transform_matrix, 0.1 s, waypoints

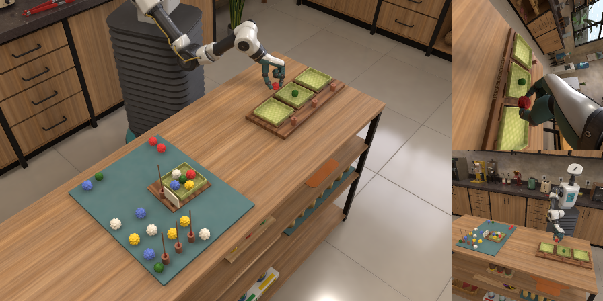R 651 -297 97, 29 -30 -91, 73 69 0, 15, tips 15 25 124, 16 67 125, 7 45 65, -10 42 58, -22 41 53. Base. Camera 944 -1640 1095, -25 66 -71, 94 35 0
matrix: -0.624 0.727 0.286 0.651 0.661 0.686 -0.304 -0.297 -0.417 -0.001 -0.909 0.097; gripper: 0.015; thumb: 0.015 0.025 0.124; index: 0.016 0.067 0.125; middle: 0.007 0.045 0.065; ring: -0.010 0.042 0.058; little: -0.022 0.041 0.053
base: 0.000 0.000 0.000

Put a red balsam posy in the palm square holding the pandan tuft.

matrix: -0.755 0.552 0.352 0.684 0.503 0.834 -0.228 -0.245 -0.420 0.005 -0.908 0.086; gripper: 0.001; thumb: 0.015 0.032 0.123; index: 0.016 0.061 0.125; little: -0.021 0.041 0.053
